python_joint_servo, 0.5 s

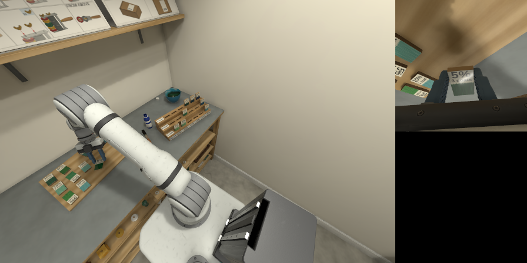R joints -5 51 81 18 68 -150, 618 109 914, -34 26 -90, -58 -81 -1, 39. Torso joints 547. Base. Camera -32 86 1574, 37 -53 -76, -82 -57 0
arm.servo_j([-0.082, 0.897, 1.411, 0.311, 1.190, -2.612])
arm.gripper.move(0.039)
torso.move(0.547)
base.move(0.000, 0.000, 0.000)

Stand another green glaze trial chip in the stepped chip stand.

arm.servo_j([0.220, 0.785, 1.632, 0.664, 1.152, -2.062])
arm.gripper.move(0.030)
